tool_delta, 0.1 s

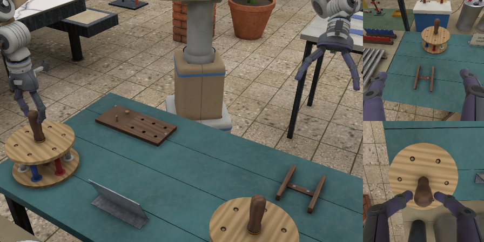R -421 584 876, 0 100 0, 82 0 -57, 37, tips 0 -27 146, 0 27 147. L 391 468 875, -29 62 -73, -93 0 37, 126, tips 0 74 146, 0 -74 147. Base. Camera 776, 0 57 82, 100 0 0

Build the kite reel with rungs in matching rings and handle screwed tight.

R500500500501500447499t500500500i500500500 L500500500t500501500i500500500 B500500500
